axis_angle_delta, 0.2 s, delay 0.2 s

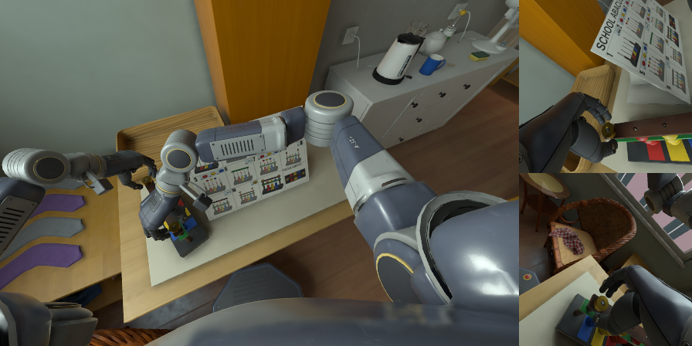R 295 179 191, 0 0 -100, -50 86 0, 34, tips 15 22 125, 24 71 126, 7 71 125, -10 40 66, -22 39 60. L 459 270 189, 0 0 -100, -78 63 0, 34, tips 15 -22 124, 24 -71 126, 6 -71 125, -10 -40 66, -22 -39 59. Base. Head -11 57. Camera 102 -12 689, 53 -11 -84, -20 -98 0

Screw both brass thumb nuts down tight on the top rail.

right position: 0.0 0.0 0.0; gripper: 3.5; thumb: 0.0 0.0 0.0; index: 0.0 0.0 0.0; middle: 0.0 0.0 0.0; ring: 0.0 0.0 0.0; little: 0.0 0.0 0.0
left position: 0.1 -0.1 -0.1; rotation: -0.04 0.02 -1.00 0.3; gripper: 2.1; thumb: 0.0 -0.6 0.0; index: 0.0 0.9 0.0; middle: 0.0 0.7 0.0; ring: 0.0 0.0 0.0; little: 0.0 0.0 -0.1
base: 0.0 0.0 0.0
head: -0.2 0.0
